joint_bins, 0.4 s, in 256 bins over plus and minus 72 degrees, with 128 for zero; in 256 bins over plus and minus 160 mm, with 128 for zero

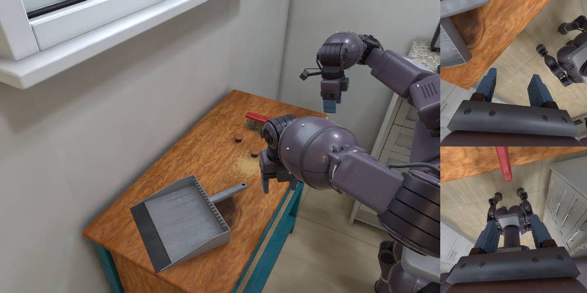R joints 133 68 -58 121 118 -105 89, 599 -112 192, -21 0 -98, 0 -100 0, 60. L joints 42 133 8 120 -52 71 -16, 627 307 169, -4 -7 -100, -83 -56 7, 60. Torso joints 23. Camera 468 914 783, 37 -68 -63, -87 -48 0

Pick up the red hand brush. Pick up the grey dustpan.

128 127 117 112 125 130 112 163 100 131 146 113 125 123 184 163 129
